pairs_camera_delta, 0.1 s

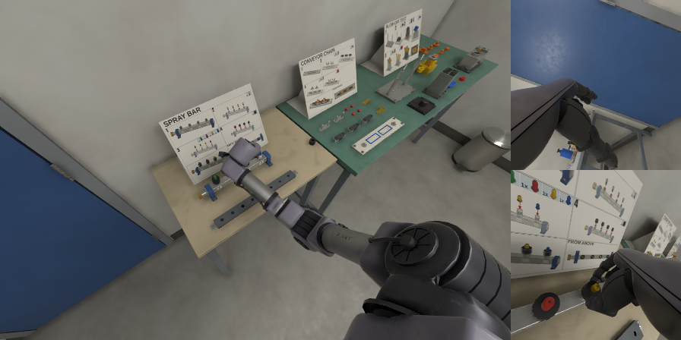R -38 -40 887, -2 56 83, 17 -82 55, 13, tips 14 27 125, 22 66 125, 5 45 63, -12 42 56, -28 40 51. L -500 541 511, -67 56 50, 66 75 3, 96, tips 15 12 123, 26 -105 124, 5 -106 125, -16 -106 122, -40 -102 103. Base. Head -53 56. Camera 1655, 0 -56 -83

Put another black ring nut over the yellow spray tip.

R: position x=+0 y=+1 z=+0 rotation rx=+0.0 ry=+17.0 rz=+23.5 grip=-13 thumb thumb_x=+3 thumb_y=+16 thumb_z=-4 index index_x=-1 index_y=-14 index_z=-5 middle middle_x=+0 middle_y=+0 middle_z=+0 ring ring_x=+0 ring_y=-1 ring_z=+1 little little_x=+0 little_y=+0 little_z=+0 | L: position x=+0 y=+0 z=+0 rotation rx=+0.1 ry=+0.1 rz=+0.0 | base forward=+0 left=+0 turn_left=+0.0
